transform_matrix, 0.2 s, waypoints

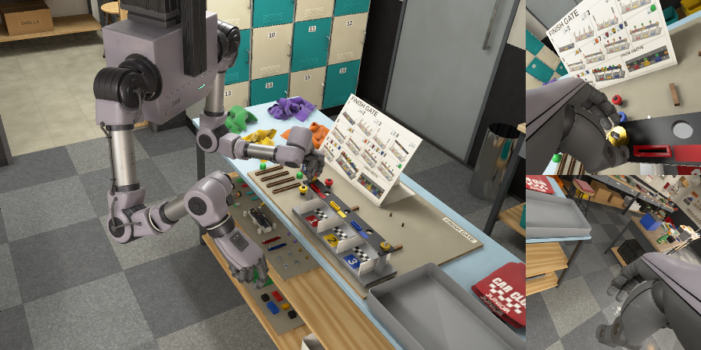R 481 -331 325, 0 0 -100, 100 0 0, 43, tips 15 18 124, 23 76 125, 5 76 125, -11 40 65, -27 38 59. L 350 350 169, 1 -1 -100, -6 -100 1, 32, tips 15 -24 124, 23 -70 125, 5 -70 125, -11 -40 66, -27 -37 60. Base. Camera 907 -1070 1203, -39 73 -57, 87 50 4
right matrix: 0.002 1.000 -0.001 0.481 1.000 -0.002 -0.003 -0.331 -0.003 -0.001 -1.000 0.325; gripper: 0.043; thumb: 0.015 0.018 0.124; index: 0.023 0.076 0.125; middle: 0.005 0.076 0.125; ring: -0.011 0.040 0.065; little: -0.027 0.038 0.059
left matrix: 0.998 -0.058 0.009 0.350 -0.057 -0.998 -0.013 0.350 0.010 0.012 -1.000 0.169; gripper: 0.032; thumb: 0.015 -0.024 0.124; index: 0.023 -0.070 0.125; middle: 0.005 -0.070 0.125; ring: -0.011 -0.040 0.066; little: -0.027 -0.037 0.060
base: 0.000 0.000 0.000

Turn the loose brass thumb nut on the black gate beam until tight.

right matrix: 0.005 1.000 -0.002 0.481 1.000 -0.005 0.002 -0.331 0.002 -0.002 -1.000 0.324; gripper: 0.042; ring: -0.012 0.040 0.065
left matrix: 1.000 -0.002 0.002 0.350 -0.002 -1.000 0.003 0.350 0.002 -0.003 -1.000 0.165; gripper: 0.031; index: 0.022 -0.070 0.125; middle: 0.005 -0.069 0.125; ring: -0.012 -0.040 0.066; little: -0.027 -0.037 0.059
